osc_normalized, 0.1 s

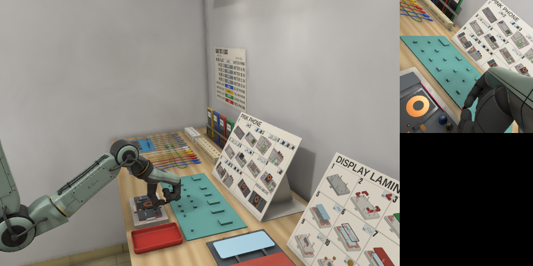R 462 274 44, 3 1 -100, 83 56 3, 0, tips 23 44 129, 24 68 131, 8 53 82, -13 49 73. Camera 619 -724 603, -3 96 -29, 100 1 -5

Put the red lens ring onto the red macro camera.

[-0.045, -0.043, -0.026, 0.003, 0.009, 0.014, 1.00, 0.000, 0.000, 0.000, 0.000, 0.000, 0.000, 0.000, 0.000, 0.000, 0.000, 0.000, 0.000]
